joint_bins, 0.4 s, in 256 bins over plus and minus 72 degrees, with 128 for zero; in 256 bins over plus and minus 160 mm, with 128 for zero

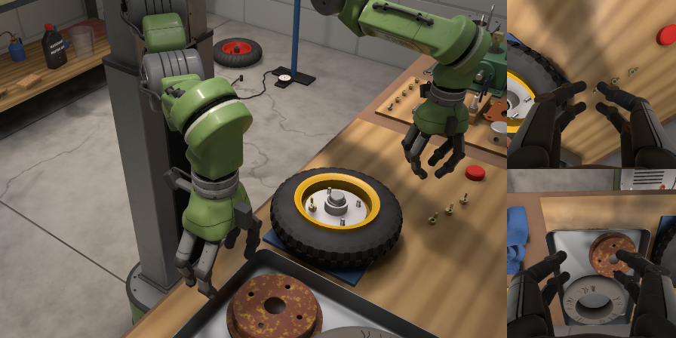R joints 38 -3 56 64 112 157 -15, 426 -465 978, 0 1 -100, 1 100 1, 72, tips 19 -44 147, 18 44 147, -18 44 147, -18 -44 147. L joints -22 18 53 25 40 -119 -76, 572 -3 932, -1 0 -100, 75 66 -1, 14, tips 18 15 147, 18 -15 147, -18 -16 147, -18 15 147. Torso joints 784. Base. Camera 770 -876 1566, -45 65 -61, 82 57 0

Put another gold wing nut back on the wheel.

128 128 129 127 127 129 127 146 128 128 128 128 128 128 128 128 128 128 128 128 142 149 99 130 122 138 54 29 128 128 128 128 128 128 128 128 128 128 128 128 126 128 128 128
